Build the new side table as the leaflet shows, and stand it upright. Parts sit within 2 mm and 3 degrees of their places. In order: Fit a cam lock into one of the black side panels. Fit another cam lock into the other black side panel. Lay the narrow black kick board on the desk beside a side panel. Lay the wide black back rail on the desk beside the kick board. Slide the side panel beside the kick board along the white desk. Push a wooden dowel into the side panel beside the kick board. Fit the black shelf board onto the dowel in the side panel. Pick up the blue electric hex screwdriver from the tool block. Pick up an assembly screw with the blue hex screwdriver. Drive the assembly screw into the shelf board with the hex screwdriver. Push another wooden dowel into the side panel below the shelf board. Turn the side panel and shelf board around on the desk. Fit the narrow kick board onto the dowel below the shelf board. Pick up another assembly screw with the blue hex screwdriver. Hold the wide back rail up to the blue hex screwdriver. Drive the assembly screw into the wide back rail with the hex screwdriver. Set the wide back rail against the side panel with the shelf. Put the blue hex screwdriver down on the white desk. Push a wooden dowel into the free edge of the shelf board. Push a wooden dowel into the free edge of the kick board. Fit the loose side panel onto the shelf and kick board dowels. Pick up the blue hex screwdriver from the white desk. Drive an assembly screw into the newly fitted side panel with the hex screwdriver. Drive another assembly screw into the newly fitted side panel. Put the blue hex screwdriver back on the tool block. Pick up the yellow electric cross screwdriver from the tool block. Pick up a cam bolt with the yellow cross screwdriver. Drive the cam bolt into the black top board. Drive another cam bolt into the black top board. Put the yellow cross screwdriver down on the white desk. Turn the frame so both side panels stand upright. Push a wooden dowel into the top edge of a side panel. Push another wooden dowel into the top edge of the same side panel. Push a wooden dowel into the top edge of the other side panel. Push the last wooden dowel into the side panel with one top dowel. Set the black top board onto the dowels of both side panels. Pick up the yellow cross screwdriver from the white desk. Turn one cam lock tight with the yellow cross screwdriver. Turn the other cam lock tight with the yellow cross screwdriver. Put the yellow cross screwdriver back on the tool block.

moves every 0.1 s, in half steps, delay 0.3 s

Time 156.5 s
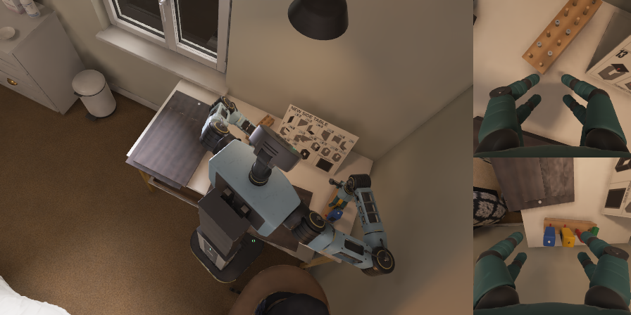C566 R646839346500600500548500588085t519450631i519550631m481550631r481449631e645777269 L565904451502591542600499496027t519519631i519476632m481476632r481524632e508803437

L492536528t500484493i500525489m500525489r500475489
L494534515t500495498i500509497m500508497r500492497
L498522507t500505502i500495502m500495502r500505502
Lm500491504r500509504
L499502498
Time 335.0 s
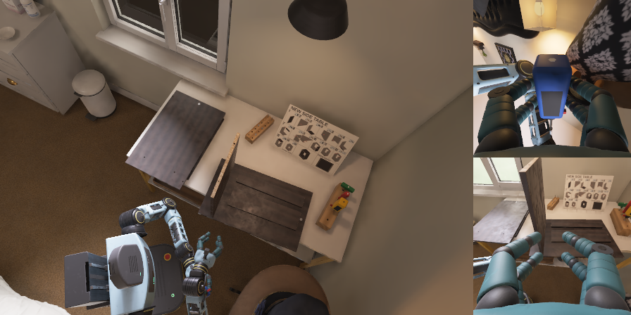C566 R502842297530542585594500466030t518477631i519523631m481523631r481477631e492856185 L495886246549474417586500550034t519525631i519474630m481474630r481524631e437932354

R496550501e500556503 L500548500i498554453m498554459r498447452e504554499
R496538501e500546506 L500536500i498554453m498554459r498447452e509548498
R497522500 L497520500i498554453m498554459r498447452
Li498554453m498554459r498447452
Li498554453m498554459r498447452
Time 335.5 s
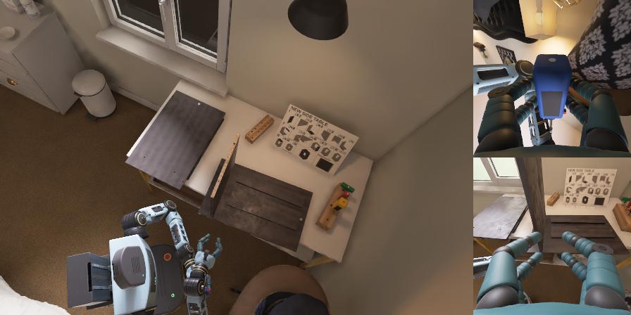C566 R502854297530542585594500466030t518477631i519523631m481523631r481477631e492867185 L495898246549474417586500550034t519525631i519474630m481474630r481524631e437943354

Li498554453m498554459r498447452
Li498554453m498554459r498447452
R498500501 Li498554453m498554459r498447452
Rt500499500i500502500m500501500r500498500 Li498554453m498554459r498447452
R495510509t500497500i500503500m500503500r500497500 L502510509i498554453m498554459r498447452
R491526521 L508528525500496500500i498554453m498554459r498447452
R487550537 L516552544500494500500i498554453m498554459r498447452
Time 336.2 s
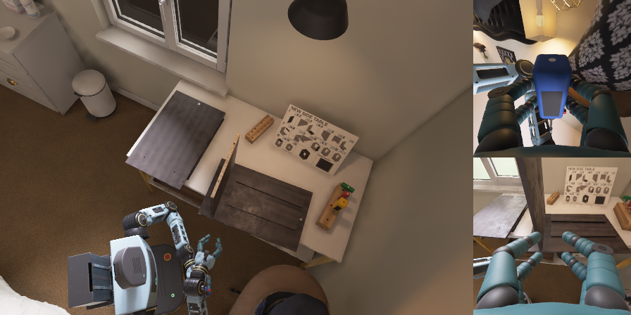C566 R502855297530542585594500466030t518477631i519523631m481523631r481477631e492871185 L495899246549474417586500550034t519525631i519474630m481474630r481524631e438947353

R484568553 L525574560500490500500i498554453m498554459r498447452
R480584564 L529592572500490500500i498554453m498554459r498447452
R479594572500502500500 L530604579500488500500i498554453m498554459r498447452
R476598575e520518551 L530610582500486500500i498554453m498554459r498447452
R476602575 L527612582500484500500i498554453m498554459r498447452
